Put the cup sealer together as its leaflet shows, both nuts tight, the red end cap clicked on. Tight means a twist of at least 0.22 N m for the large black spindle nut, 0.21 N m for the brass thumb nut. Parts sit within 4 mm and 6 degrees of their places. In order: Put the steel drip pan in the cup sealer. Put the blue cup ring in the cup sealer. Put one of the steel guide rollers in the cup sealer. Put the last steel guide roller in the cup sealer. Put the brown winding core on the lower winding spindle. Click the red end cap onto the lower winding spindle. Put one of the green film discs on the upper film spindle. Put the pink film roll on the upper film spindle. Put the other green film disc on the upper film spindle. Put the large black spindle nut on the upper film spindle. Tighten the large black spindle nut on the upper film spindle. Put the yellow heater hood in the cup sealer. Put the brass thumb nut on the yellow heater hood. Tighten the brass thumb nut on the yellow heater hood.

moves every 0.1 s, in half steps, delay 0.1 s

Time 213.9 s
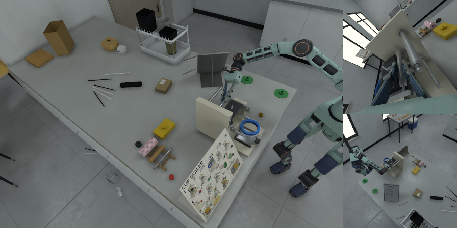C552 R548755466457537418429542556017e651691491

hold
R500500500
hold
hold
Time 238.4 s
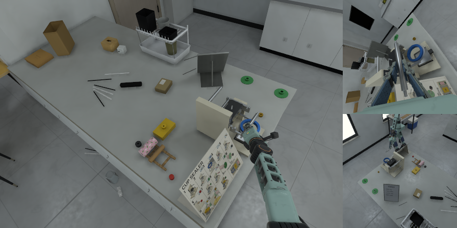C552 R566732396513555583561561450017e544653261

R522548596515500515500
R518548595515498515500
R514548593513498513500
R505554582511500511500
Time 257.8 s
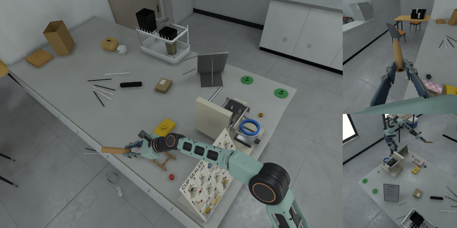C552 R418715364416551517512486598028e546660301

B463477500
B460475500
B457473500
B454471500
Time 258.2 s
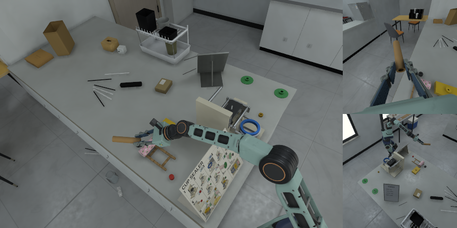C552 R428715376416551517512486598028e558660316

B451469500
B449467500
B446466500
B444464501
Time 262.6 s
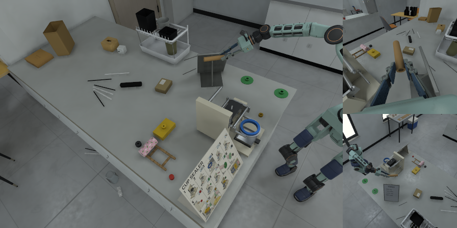C552 R555726538414551499488483598028e683672487

R532598472504466498500
R530600470504466498500
R530602468504466498500
R528598466506466498500e491570523
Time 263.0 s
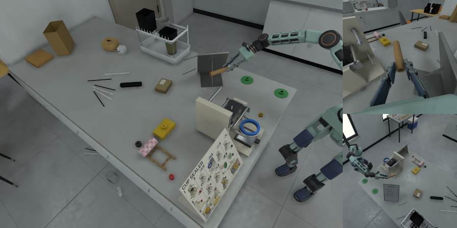C552 R564751531418552476460479589028e685686495

R526598466506466498500e485576519
R526598466504464498500e475584512
R524596463506464498500
R513588457506468498500
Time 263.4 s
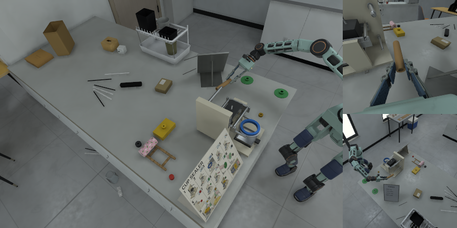C552 R570772524427553457438476575028e682703499

R499572452504474498500
R487544455502484498500
R480514465
R487498481
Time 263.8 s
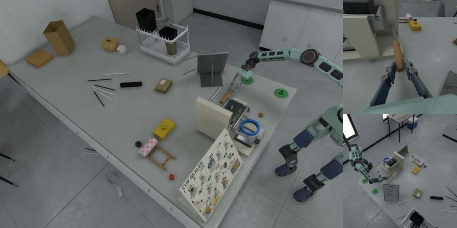C552 R570788514437555445425474560028e674715498

hold
hold
R500500500
hold
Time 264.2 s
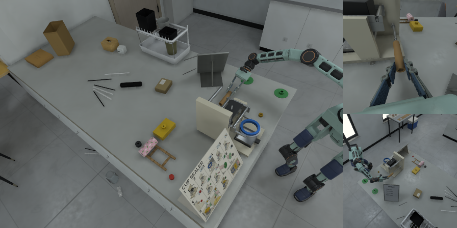C552 R569787512437556445425474560028e674714497

hold
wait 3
R493496492
R485494483
R483496479
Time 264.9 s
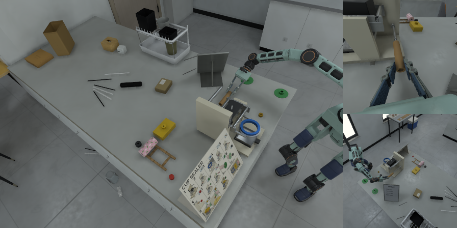C552 R568787511437555445425474561028e673713497

R483498481
R483500481
R483500479
R481500477
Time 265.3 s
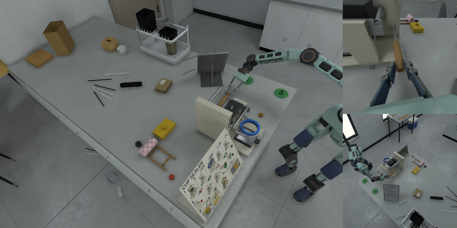C552 R564787507437556445425474560028e672712496

R480500475
R470500462498500502500
R461498451
R455498445500500500500
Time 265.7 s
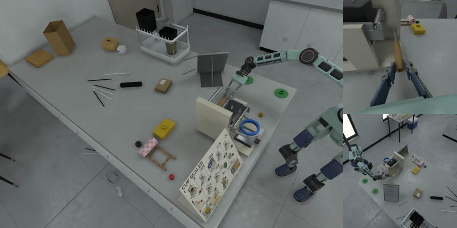C552 R559787500437555445425474560028e670711495

R457498445
R457498445
R457498447
R465498456
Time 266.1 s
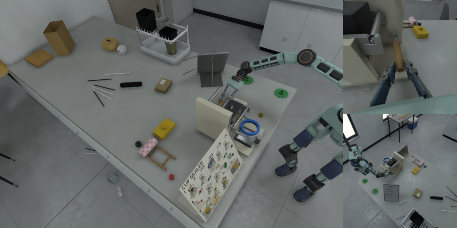C552 R550787488437556445424474560028e664709491

R474496466
R481496477
R485496481
R493494490
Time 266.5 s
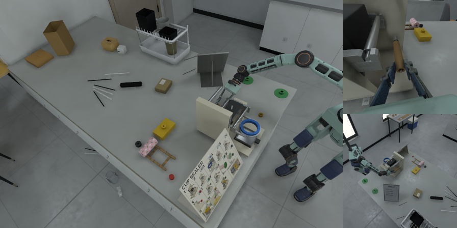C552 R544787481437556445424475560028e660709488

hold
hold
hold
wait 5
R500496500500500502518
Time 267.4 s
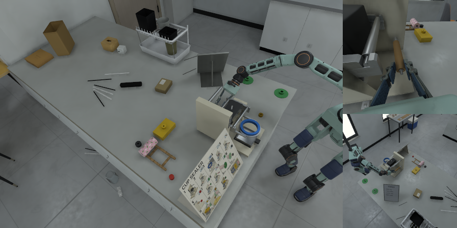C552 R542787479438556445424475560028e659708488

hold
hold
hold
hold
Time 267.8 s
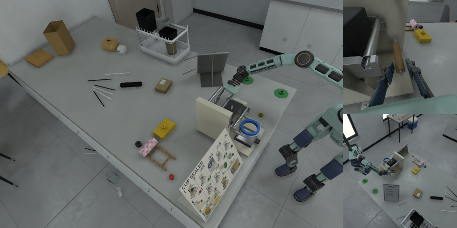C552 R542786479437555445425474560046e659708488

hold
R509502511
R524502530e519506515
R537502546
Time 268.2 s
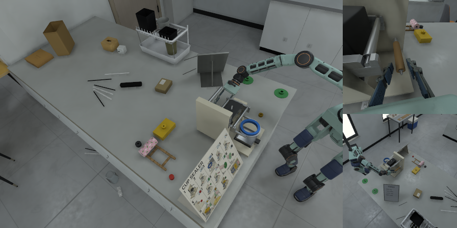C552 R543787480437555445425474560046e660708488

R545500553
R546500557
R546500557
R545502557
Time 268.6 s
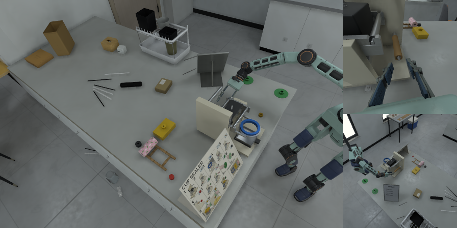C552 R552786491437555445425474561046e666709493

R545500555
R547484543500500498514
R549458523498504498500
R542432495498506498500
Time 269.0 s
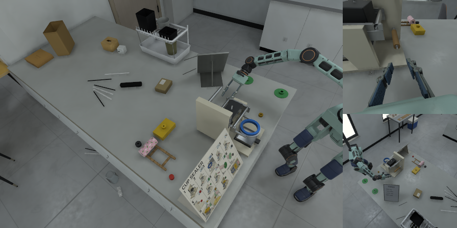C552 R562786503437555445425474561046e672709496

R534416466498508498500e560404502
R527410446498510498500
R526414438498508496500
R522416431496508496500
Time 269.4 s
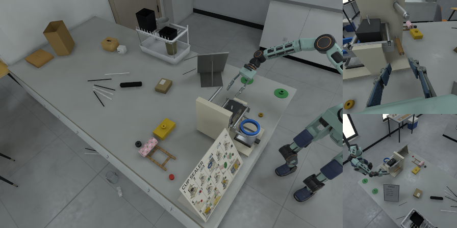C552 R570769497434555449429476566060e685689496

R521422425496508498500
R521428419496508498500
R517432415496508498500
R516438411496508498500
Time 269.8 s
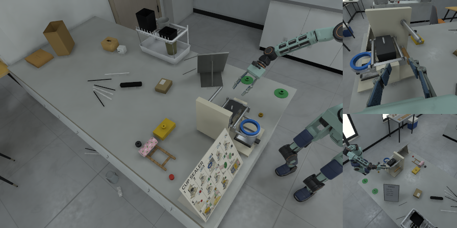C552 R575751480432556453433479572060e694668488

R514444407496508496500e531438450
R512448403498508496500e527442448
R510454402498508498500e524446443
R510460398496508498500e520452443
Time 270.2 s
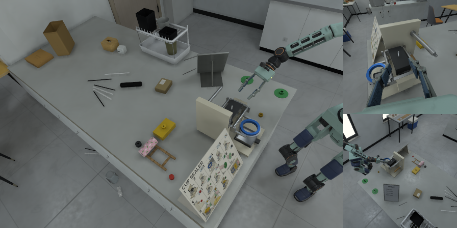C552 R578740463430557457438481576060e701653476

R509464396496508498500
R509466396498508498500
R509470394498508498500
R507474392496506498500
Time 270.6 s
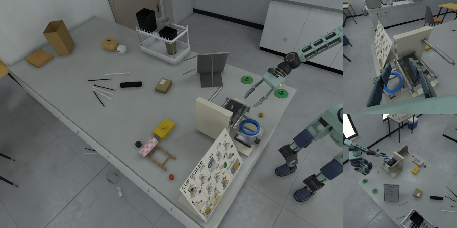C552 R580732440428558461443484581060e705643462

R507478392496506500500
R505480394496506500500
R506480398498506498500
R506484410498506498500
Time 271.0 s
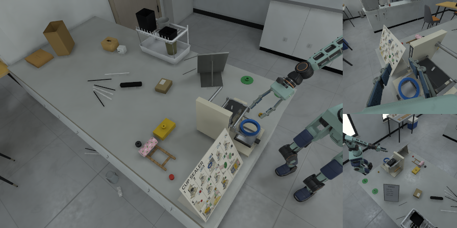C552 R582726417427558465448486584060e706639454

R502490434
R502494464498502500500
R501498486
hold
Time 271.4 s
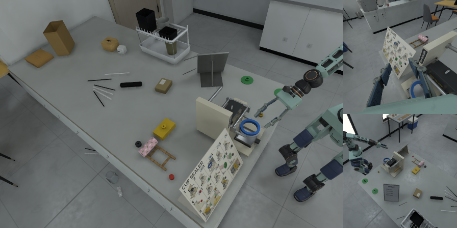C552 R583724400426559467451487586060e705637450

hold
hold
B501501500
B505503500
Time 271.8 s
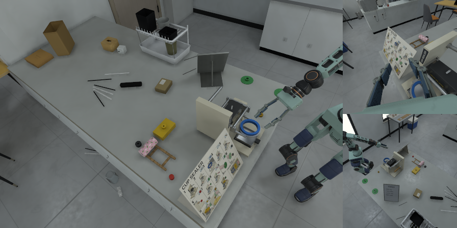C552 R583723399426559467452487587060e704637450

B510507500
R498500498 B516511499
B521514499
B525517499
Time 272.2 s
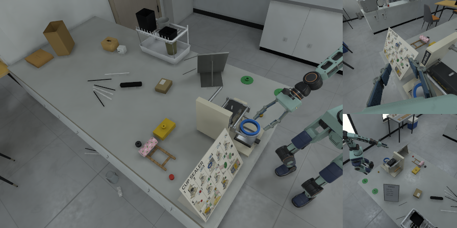C552 R581723396426559467451487587060e702637446

B529520499
B534524498
B539526498
B542529498
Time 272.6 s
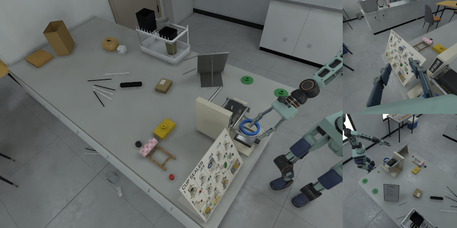C552 R571723383426559468452487587060e693637434

B545531498
B548533498
B551534498
B553535498
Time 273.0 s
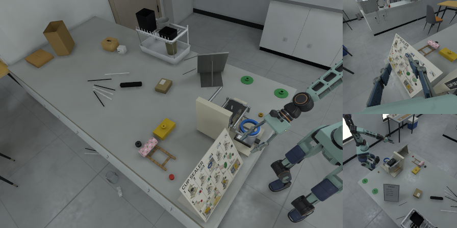C552 R559723367426559468452487587060e679637414

B554537497
B556539497
B556539498
B556538498
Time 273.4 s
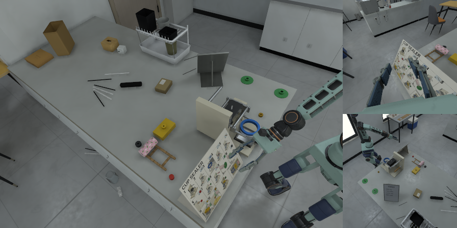C552 R539723342425559469453487587060e662637391

B556538497
B556538497
B553536498
B552535498
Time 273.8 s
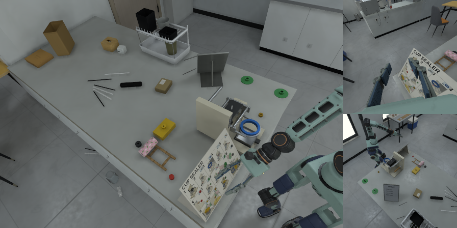C552 R524723322425559469454487588060e645637367

B549534498
B547532498
B544530498
B540527498
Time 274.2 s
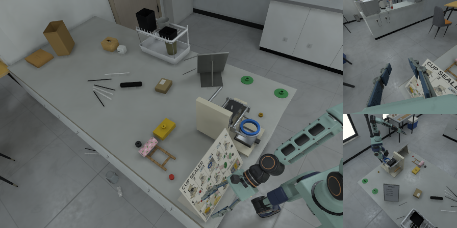C552 R507723301425559470454487588060e629637346

B536525498
B532522498
B528519499
B524516499
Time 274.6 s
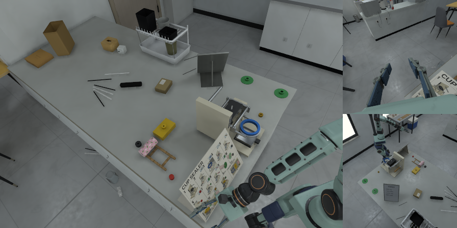C552 R493723284425559470455487588060e617637330

B518512499
B513509499
B508505500
B503502500
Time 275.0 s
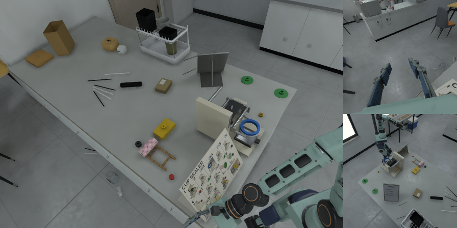C552 R487723276425559470455487588060e611637322

B500502497
B500504492
B501507487
B502510482
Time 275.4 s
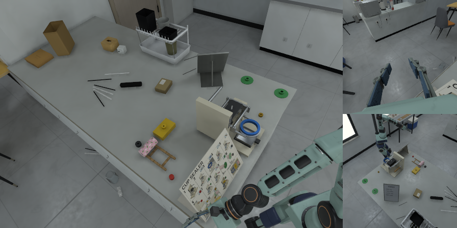C552 R487723277424559471456487589060e611637321

B502513477
B502515472
B502517468
B503519463
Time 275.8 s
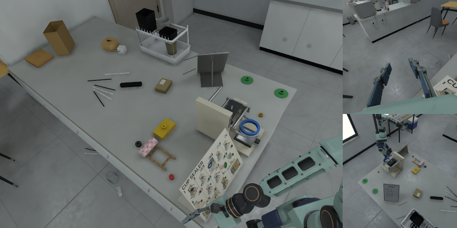C552 R487723281423559476462487592060e614637317

B504522458
B504525454
B504527451
B505528447
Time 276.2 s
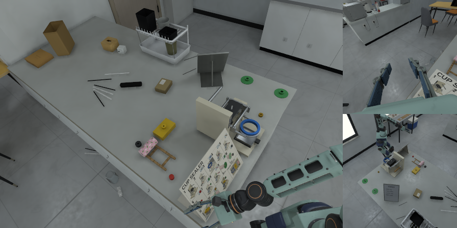C552 R488723289420559486474487596060e618637309

B505529443
B505531440
B506534436
B506535435
